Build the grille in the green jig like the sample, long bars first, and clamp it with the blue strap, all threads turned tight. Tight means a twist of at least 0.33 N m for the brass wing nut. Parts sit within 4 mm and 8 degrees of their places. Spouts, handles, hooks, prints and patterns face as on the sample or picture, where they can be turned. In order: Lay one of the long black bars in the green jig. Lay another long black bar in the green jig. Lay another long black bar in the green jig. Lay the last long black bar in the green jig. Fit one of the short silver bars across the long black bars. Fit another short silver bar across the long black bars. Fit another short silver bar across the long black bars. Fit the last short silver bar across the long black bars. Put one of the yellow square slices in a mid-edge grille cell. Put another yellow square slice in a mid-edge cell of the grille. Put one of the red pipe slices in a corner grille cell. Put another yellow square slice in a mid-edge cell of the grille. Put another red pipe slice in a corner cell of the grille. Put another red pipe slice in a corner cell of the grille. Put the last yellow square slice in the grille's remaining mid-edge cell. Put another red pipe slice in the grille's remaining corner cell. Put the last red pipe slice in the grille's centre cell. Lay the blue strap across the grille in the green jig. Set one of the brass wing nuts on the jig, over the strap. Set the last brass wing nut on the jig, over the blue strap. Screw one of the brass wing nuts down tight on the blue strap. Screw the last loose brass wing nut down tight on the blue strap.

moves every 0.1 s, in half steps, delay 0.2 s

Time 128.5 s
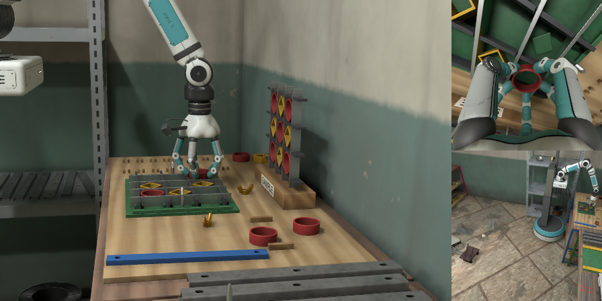C513 R484592598501600500529500596049t500468646i530490646m519526646r480526645l469490645e425446600

R498500499t500501500i499500500m500499500r500499500l501500500
Rt500499500i501500500m500501500r500501500l499500500
Ri501500500m500501500r500501500
Rt500499500i501500500m501501500r500501500l499500500
Rt500499500i501500500m501501500r499501500
R498496499t500494500i506498500m504505500r497504500l496498500
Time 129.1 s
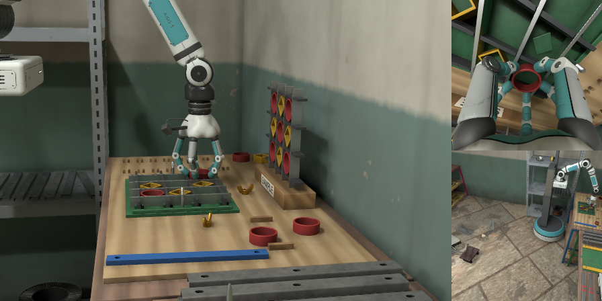C513 R484592598501600500529500596052t500466646i532490646m520527646r479528646l467489646e425446599

R498492499t500489500i511496500m507509500r494508500l490497500
R498482499t500487500i513496500m508511500r493510500l487496500
R500472504t500488500i512496500m507510500r493510500l488496500
R511466534500504500500t500493500l493498500
R523466568499506502500
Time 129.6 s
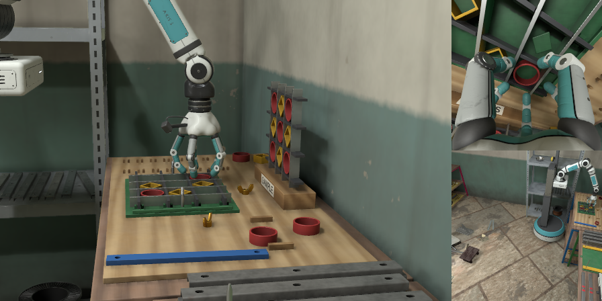C513 R485590598501600500530500596074t500455646i542486646m526536646r473536646l457486646e424445600

R534474591499506502500
R538484598500508500500i501500501m501501501
R535492599501508498500
R535494599501508498500
R535496599502508501500
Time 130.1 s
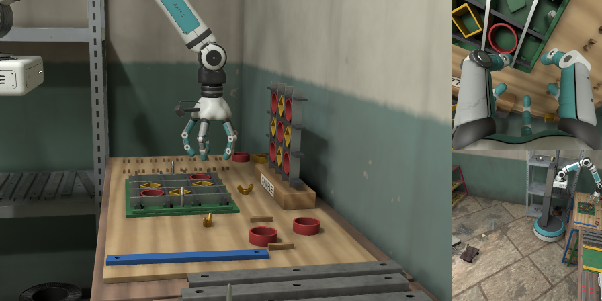C513 R492583619500600499535501594085t500450646i548484646m530541646r470541646l452485646e423445609

R536500597502508501500r500500501
R536504597501508498500
R535504599501506498500
R535506599503506499500
R536510597503508499500
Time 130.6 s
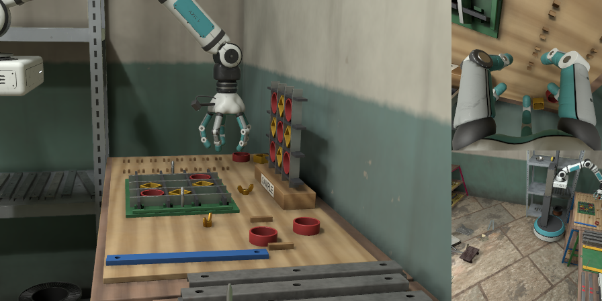C513 R503584646500600499542501591085t500450646i548484647m530541647r470541647l452485646e427455623

R536516592501508498500
R532520586500506500500
R524522567500504500500
R518524546501504498500
R509518524
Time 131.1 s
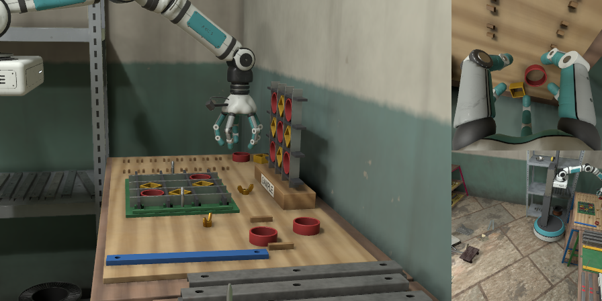C513 R512588672499600499548501588085t500450646i548484647m530541647r470541647l452485646e430474635

R501510507
R500502500503500499500
R499500497
hold
hold
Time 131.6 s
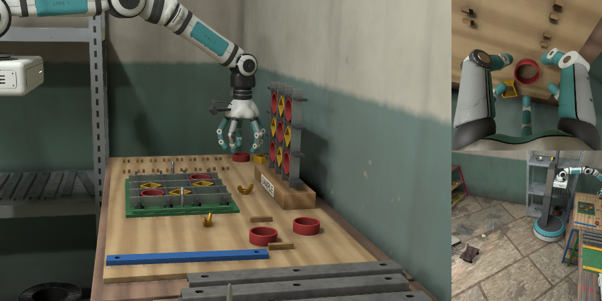C513 R514592677500600499549500587085t500450646i548484647m530541647r470541647l452485646e431483638

hold
hold
R497496496
hold
hold
R497498496
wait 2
R496508498t500503501i496501500m498497500r503497500l503501501
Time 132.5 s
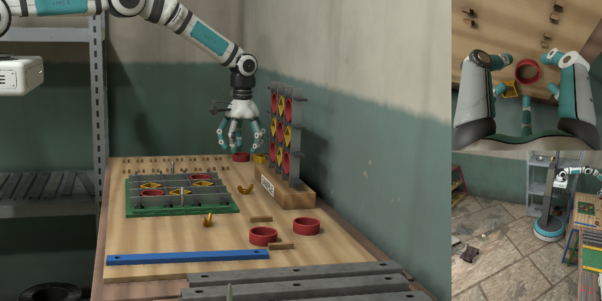C513 R514592676500600500549500587085t500450646i548484647m530541647r470541647l452485646e431483638

R496520500t500507501i493502500m496494500r505494500l506502501
R498524499t500510500i490503499m494492499r506492499l509503500
R498518499t500511500i489504500m493490500r507491500l511503500
R499512497t500511500i489504500m493490500r507490500l512503500
Rt500506500i494502500m494492500r504495500l507502500
Rt500506500i495501500m497496500r503496500l505502500
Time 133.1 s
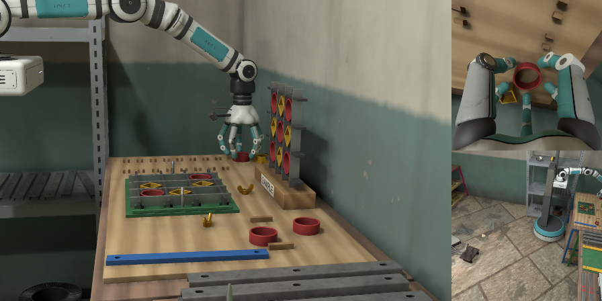C513 R514597677500600500549500587067t500459647i540487646m525534647r476534647l460487647e431487638

R496498498t500503499i497501499m498498499r502498499l503501499
Rt500506498i493502498m496495498r505493498l507502498
Rt500509496i488504495m492489495r508489495l512504495
Rt500511496i485505494m491486494r509487494l515505494
R499494497
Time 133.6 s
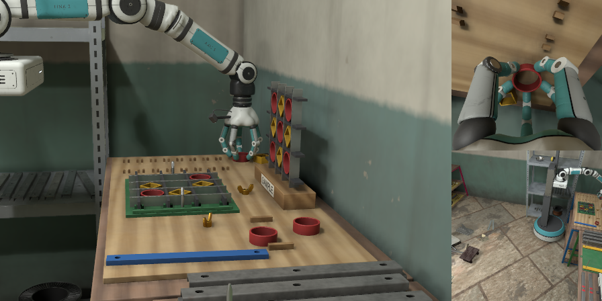C513 R514598677500600500549500587050t500467647i532490646m520528647r481527646l469490646e432487638

R499484497l513504495
R494470493
R480454473
R462444449
R449448429
R441460419
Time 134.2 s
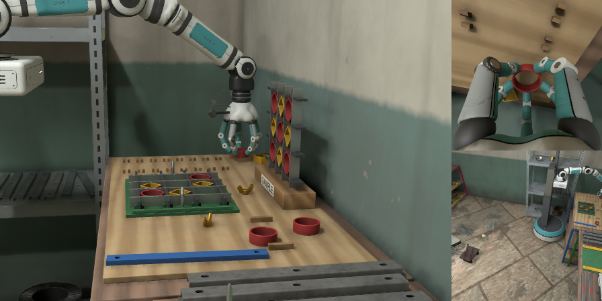C513 R512593675500600500549500587049t500468646i531490646m519527646r481526646l470490646e431480637

R437470415
R437476415
R437480413
R436482412
R436486412
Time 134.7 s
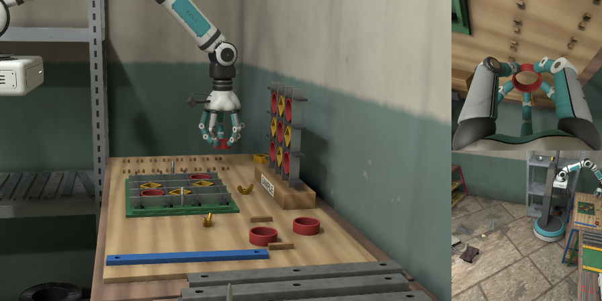C513 R497583654501600500549500587049t500468646i531490646m519527646r481526646l470490646e424453627

R436488412
R436490412
R436492412
R436496412
R436498412
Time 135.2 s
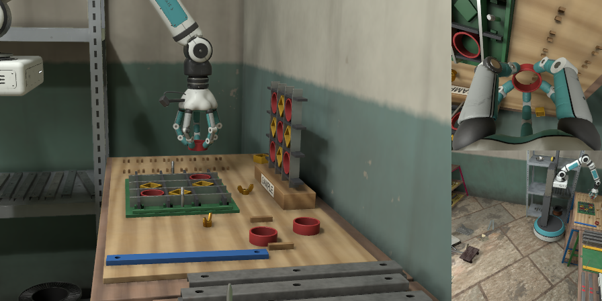C513 R480579630501600500549500587049t500468646i531490646m519527646r481526646l470490646e416438616

R436502412
R436506412
R438514415
R443522420t500510496i487505495m493487494r509489494l512505495
R457528437
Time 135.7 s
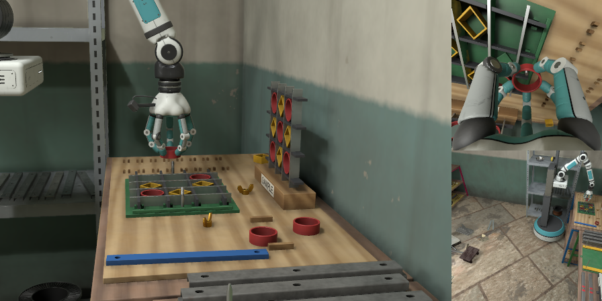C513 R463580607500600500549500587049t500468646i531490646m519527646r481526646l470490646e410430604

R469532459
R483526479
R493514492
hold
hold
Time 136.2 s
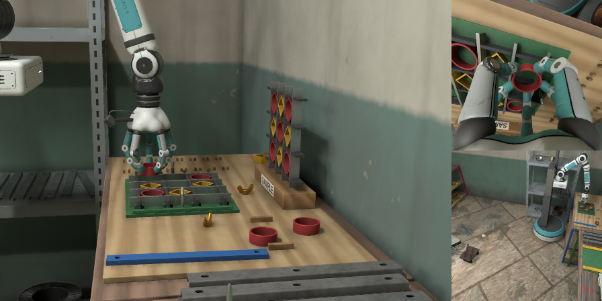C513 R453588593500600500549500587049t500468646i531490646m520526646r482526646l470490646e412432596

R498498499
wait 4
R500500500
hold
hold
Ri487507495m492487494r508489495l512504495
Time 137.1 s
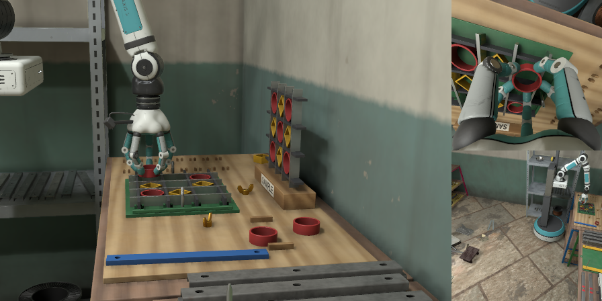C513 R453588593500600500549500587049t500468646i531490646m520526646r482526646l470491646e412432596

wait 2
R498502499501500498500
R500506500
R500510500
R500510500
R498510499
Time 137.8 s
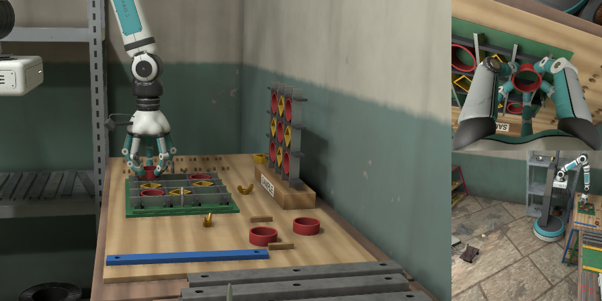C513 R453589593501600500549500587049t500468646i531490646m520526646r482526646l470490646e413433596

R496508498
R496506498
R498504499
hold
hold
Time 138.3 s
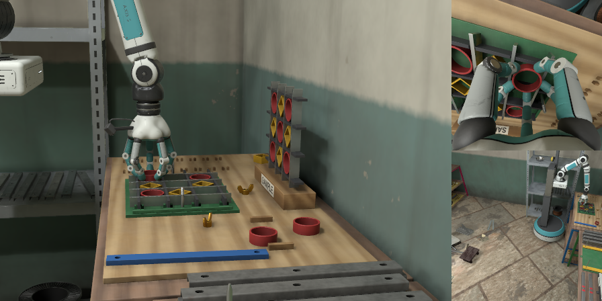C513 R453592593501600500549500587049t500468646i531490646m520526646r481526646l470490646e415435596

R499502497t500506498i493504497m495493497r505494497l507502497
R499500497t500501500i499500500m499499500r501499500l501500500
Rt500499500i501500500m500501500r500501500l499500500
R498500499
Rt500499500i501500500m501500500r500501500l499500500
Rt500498500i501500500m501501500r499501500
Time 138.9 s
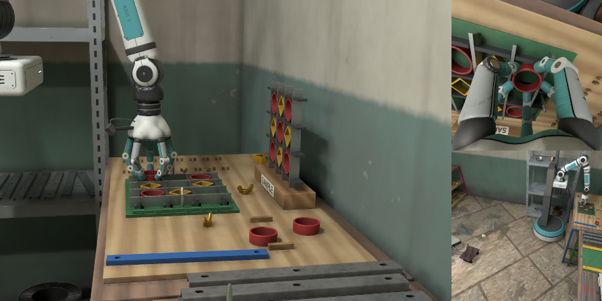C513 R453592593500600500549499587051t500467646i532489646m520528646r481528646l468490646e415435596

R498498499t500495500i505499500m503503500r497503500l496498500
R498492499t500489500i510497500m506508500r494507500l491497500
R498482499t500486500i513496500m507510500r492510500l488496500
R501470503t500488500i512496500m507510500r493510500l488496500
R525464527500494500500t500491500i509497500m506508500r494509500l490497500
